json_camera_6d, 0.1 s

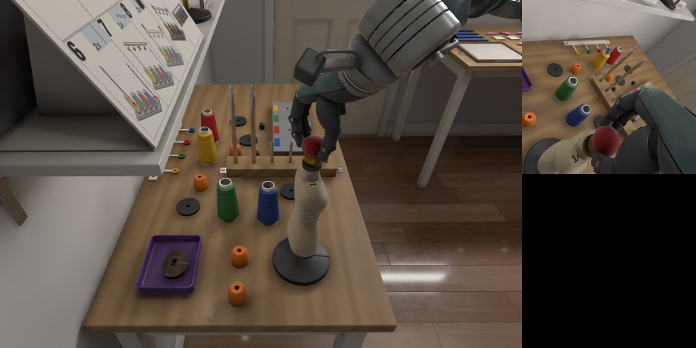R 83 -45 515, 2 78 63, -48 -54 69, 32, tips 16 24 124, 24 71 125, 6 71 125, -10 43 56, -22 41 51. Base. Camera 591, -1 -77 -63
{"arm": {"position": [0.083, -0.045, 0.515], "rotation": [-0.875, 0.316, -0.366, -0.483, -0.543, 0.687], "gripper": 0.032, "thumb": [0.016, 0.024, 0.124], "index": [0.024, 0.071, 0.125], "middle": [0.006, 0.071, 0.125], "ring": [-0.010, 0.043, 0.056], "little": [-0.022, 0.041, 0.051]}, "base": [0.000, 0.000, 0.000]}

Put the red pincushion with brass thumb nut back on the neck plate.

{"arm": {"position": [0.083, -0.046, 0.513], "rotation": [-0.875, 0.315, -0.367, -0.484, -0.544, 0.686], "gripper": 0.017, "thumb": [0.016, 0.032, 0.123], "index": [0.023, 0.067, 0.125], "middle": [0.006, 0.066, 0.124], "ring": [-0.010, 0.043, 0.055], "little": [-0.021, 0.041, 0.051]}, "base": [0.000, 0.000, 0.000]}
